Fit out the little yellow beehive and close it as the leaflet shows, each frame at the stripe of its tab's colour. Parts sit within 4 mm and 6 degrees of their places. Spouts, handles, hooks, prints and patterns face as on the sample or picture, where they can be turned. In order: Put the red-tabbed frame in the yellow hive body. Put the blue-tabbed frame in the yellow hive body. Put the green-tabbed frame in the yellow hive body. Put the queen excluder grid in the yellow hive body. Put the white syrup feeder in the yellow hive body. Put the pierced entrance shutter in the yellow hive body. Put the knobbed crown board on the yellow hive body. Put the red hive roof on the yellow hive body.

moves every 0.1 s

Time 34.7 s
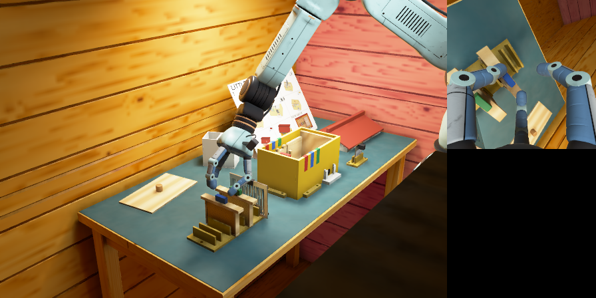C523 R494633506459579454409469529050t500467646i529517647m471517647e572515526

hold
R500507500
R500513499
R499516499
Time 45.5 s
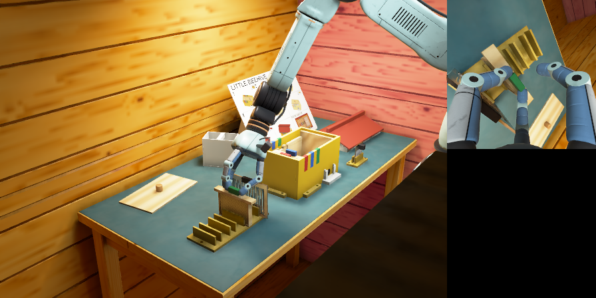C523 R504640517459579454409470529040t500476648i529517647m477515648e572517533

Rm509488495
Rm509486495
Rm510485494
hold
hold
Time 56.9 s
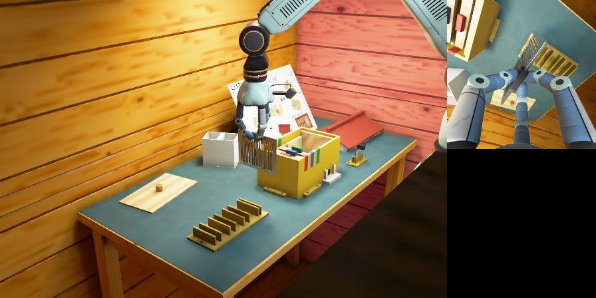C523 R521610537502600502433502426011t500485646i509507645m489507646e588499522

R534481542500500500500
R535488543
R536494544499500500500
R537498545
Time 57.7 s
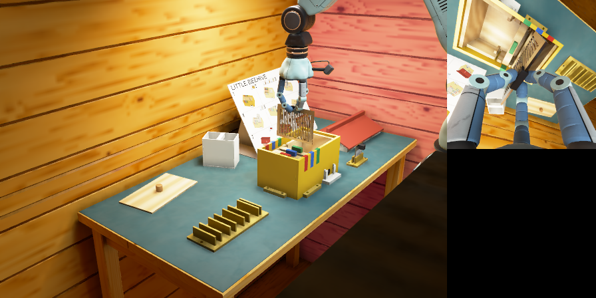C523 R552606574500600499433499426011t500485646i509507645m489507646e607490534

R524504530
R516504519
R508503510
R502502504
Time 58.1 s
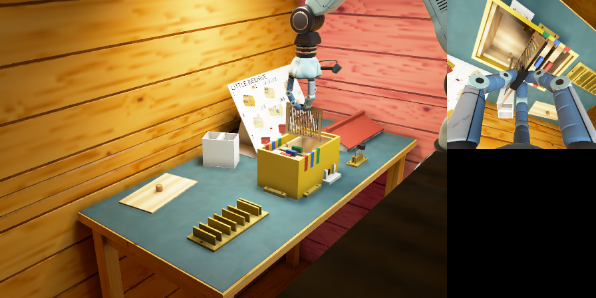C523 R559608582500600500433500426011t500485646i509507645m489507646e609490538

R500502501
hold
hold
R500499500
R500500500
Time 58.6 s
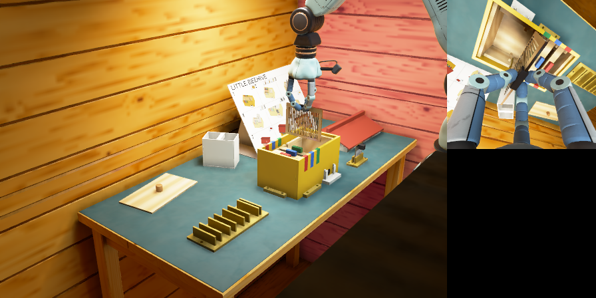C523 R559608582500600500433500426011t500485646i509507645m489507646e608490538

R500502500501499500500
R501504499502498500500
R501507499
R501510499
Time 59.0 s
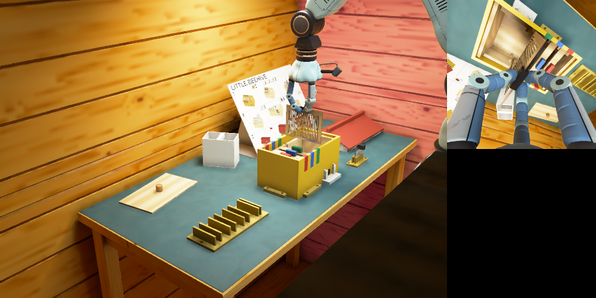C523 R559611581500600502434501425011t500485646i509507645m489507646e608491538

R500517500
R500523500
R500529500
R500534500
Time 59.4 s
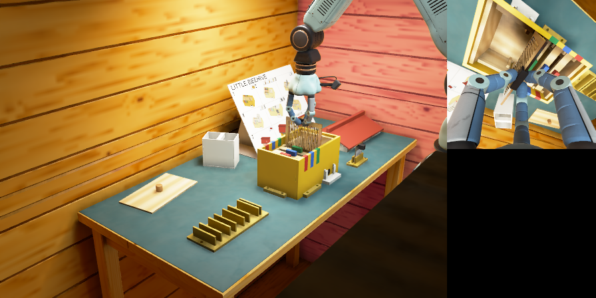C523 R559622582500600502434501425011t500485646i509507645m489507646e603494542

R500538500
R500539500
R500532500
R500524500
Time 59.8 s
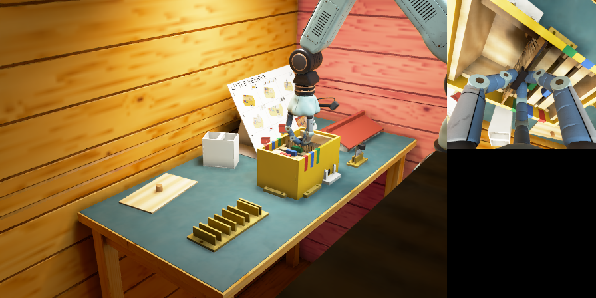C523 R559637582500600502434501425011t500485646i509507645m489507646e596502548

R500514500
R500506500
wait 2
Rt500501500i502500501m499500500
R500499500i501500500m499500500
Rt500499500i501500500m499500500
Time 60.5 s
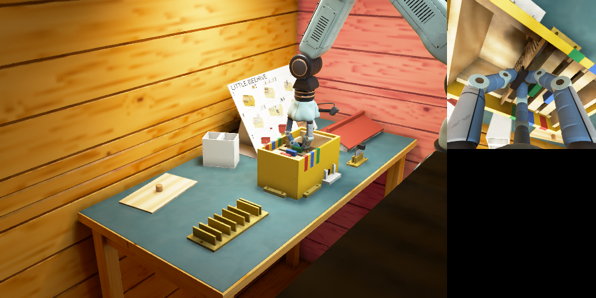C523 R559639582500600502434501425013t500484647i510508646m488508646e594504550

R500497500t500498500i502501500m497501500
R498491501t500496499i504502500m496502500
R494484503501499500500t500495499i507503500m493503500
R481478509503496500500m495502500
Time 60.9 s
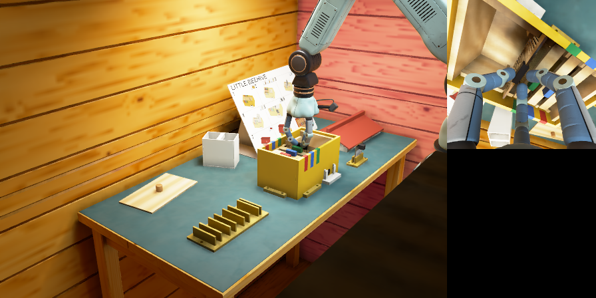C523 R558636582500600503434502425020t500480646i513510646m485510646e595502548

R468477515505493501500t500499500i505501501
R458481520506489498500
R453487523507486495500
R451494524509486493500
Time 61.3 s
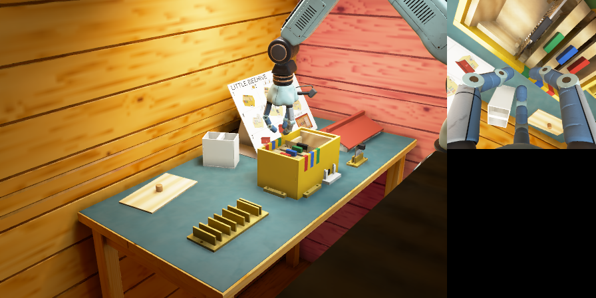C523 R541627591502599511447510416026t500479646i518511646m482511646e590506547

R450497523510487493500
R450499523511488493500
R450501524512490493500
R451504523514491493500
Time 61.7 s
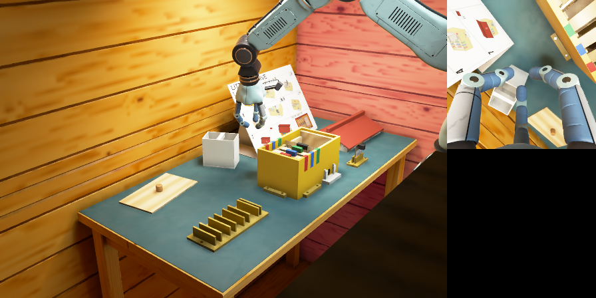C523 R520626602511596527465529411026t500479646i518511647m482511646e576520548

R451506522515492494500
R453510522515494496500
R459515520514497497500
R472518514510498499500
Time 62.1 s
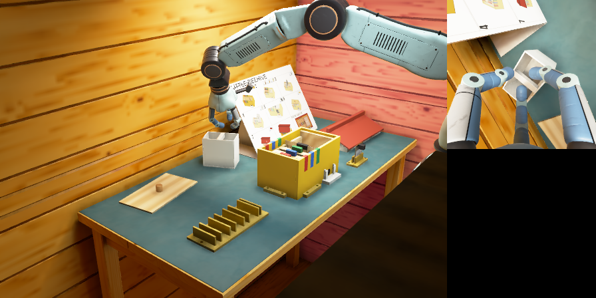C523 R500630612515587547475549416026t500479646i518511647m482511646e563544548

R484517508
R494511503502499501500
R499507501
hold
